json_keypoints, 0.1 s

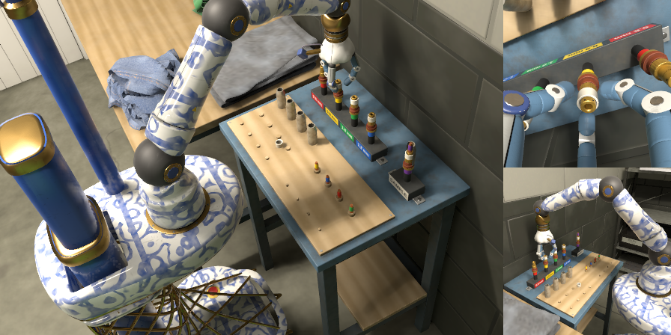R 595 131 119, 0 0 -100, 77 64 0, 30, tips 0 -23 147, 20 11 147, -20 11 147. Base. Camera 1 -877 1101, 19 65 -74, 89 -43 -14
{"arm": {"points": [595.1, 130.9, 238.8, 575.8, 115.2, 118.9, 613.9, 147.0, 118.8], "thumb": [0.0, -22.6, 146.7], "index": [19.8, 11.3, 146.8], "middle": [-20.1, 11.3, 146.8]}, "base": [0.0, 0.0, 0.000]}

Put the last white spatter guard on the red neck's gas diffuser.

{"arm": {"points": [595.2, 131.0, 243.1, 575.8, 115.2, 123.1, 614.1, 147.2, 123.0], "thumb": [0.0, -22.4, 146.6], "index": [20.1, 12.1, 146.8], "middle": [-20.4, 11.8, 146.2]}}
